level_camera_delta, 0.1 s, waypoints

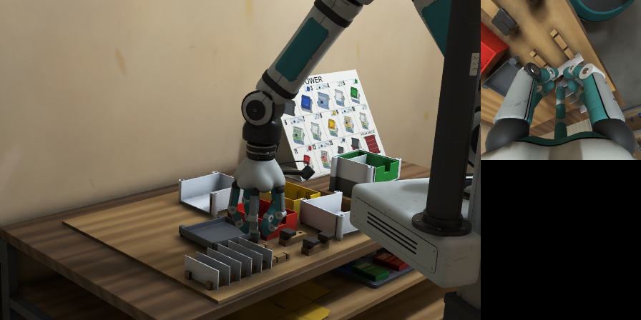R 62 559 1439, 0 100 0, -74 0 -67, 25, tips 0 -20 146, 19 -7 146, 12 17 147, -12 17 146, -19 -6 146. Base. Camera 1447, 1 28 96, 100 -5 0

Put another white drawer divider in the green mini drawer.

R501515499499501500501t500499500i499500500m500500500r500500500l500500500 B500501500
